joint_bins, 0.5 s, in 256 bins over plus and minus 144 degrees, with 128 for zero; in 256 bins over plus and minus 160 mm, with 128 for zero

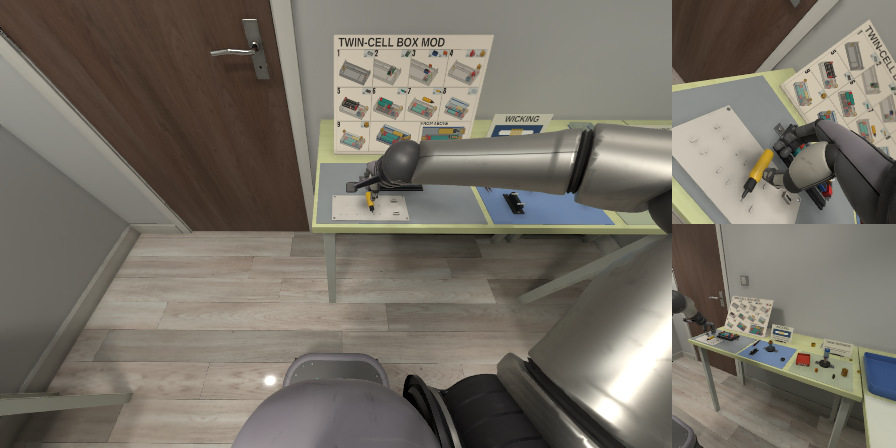R joints 139 37 41 115 -101 -45 74, 519 -86 42, 3 0 -100, 99 10 3, 26, tips 13 20 105, 20 59 106, 5 59 106, -8 34 55. Torso joints 595. Base. Camera 123 0 456, 58 1 -82, 1 -100 0

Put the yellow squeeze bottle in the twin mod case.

116 137 139 118 157 130 67 80 128 128 128 128 128 128 128 128 128 128 128 128 128 128 128 128
